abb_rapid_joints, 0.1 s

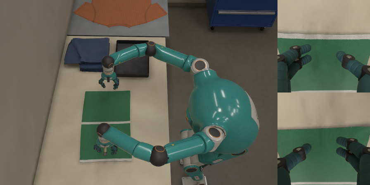R joints 113 56 -63 69 -93 100 37, 644 -220 87, 4 -1 -100, -100 -1 -4, 48, tips 0 -33 145, 12 32 146, -12 32 146. L joints 135 61 -104 72 113 -81 -145, 636 227 88, 3 1 -100, 100 1 3, 48, tips 0 33 145, 12 -32 146, -12 -32 146. Torso joints 340. Base. Camera 457 950 1651, 0 -58 -81, -100 0 0
T_ROB_R: MoveAbsJ [113.2,56.4,-62.6,69.0,-92.7,99.7,37.1], vmax, fine, tool0;
T_ROB_R: g_MoveTo 47.9;
T_ROB_R: Set_thumb [0.0,-32.9,145.4];
T_ROB_R: Set_index [11.5,32.0,146.4];
T_ROB_R: Set_middle [-11.5,32.2,146.1];
T_ROB_L: MoveAbsJ [135.4,60.5,-104.4,71.7,112.9,-80.8,-144.6], vmax, fine, tool0;
T_ROB_L: g_MoveTo 48.1;
T_ROB_L: Set_thumb [0.0,33.3,145.2];
T_ROB_L: Set_index [11.5,-32.1,146.4];
T_ROB_L: Set_middle [-11.5,-31.8,146.4];
Set_torso [340.5];
Set_base [0.0,0.0,0.0];

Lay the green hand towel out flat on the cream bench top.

T_ROB_R: MoveAbsJ [112.4,52.9,-63.7,63.9,-93.6,98.4,34.5], vmax, fine, tool0;
T_ROB_R: g_MoveTo 48.0;
T_ROB_R: Set_thumb [0.0,-33.0,145.4];
T_ROB_R: Set_index [11.5,32.1,146.4];
T_ROB_R: Set_middle [-11.5,32.3,146.1];
T_ROB_L: MoveAbsJ [132.9,58.0,-104.9,69.2,113.2,-79.4,-144.9], vmax, fine, tool0;
T_ROB_L: g_MoveTo 48.3;
T_ROB_L: Set_thumb [0.0,33.4,145.2];
T_ROB_L: Set_index [11.5,-32.2,146.3];
T_ROB_L: Set_middle [-11.5,-31.9,146.3];
Set_torso [339.3];
